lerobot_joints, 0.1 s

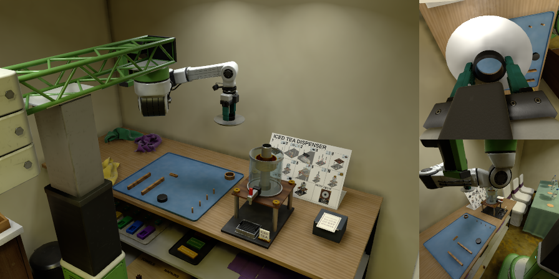R joints -35 88 80 106 -90 -100 20, 735 -130 418, 0 0 -100, -100 1 0, 57. Torso joints 614. Base. Camera -749 -924 1073, 77 47 -42, 52 -86 -2
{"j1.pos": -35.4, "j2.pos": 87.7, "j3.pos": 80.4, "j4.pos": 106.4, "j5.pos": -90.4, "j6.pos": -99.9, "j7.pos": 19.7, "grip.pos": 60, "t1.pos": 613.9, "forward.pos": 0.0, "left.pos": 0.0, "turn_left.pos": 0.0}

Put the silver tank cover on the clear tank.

{"j1.pos": -28.4, "j2.pos": 88.7, "j3.pos": 80.6, "j4.pos": 107.3, "j5.pos": -91.6, "j6.pos": -99.2, "j7.pos": 11.6, "grip.pos": 50, "t1.pos": 612.8, "forward.pos": 0.2, "left.pos": 0.2, "turn_left.pos": 0.0}
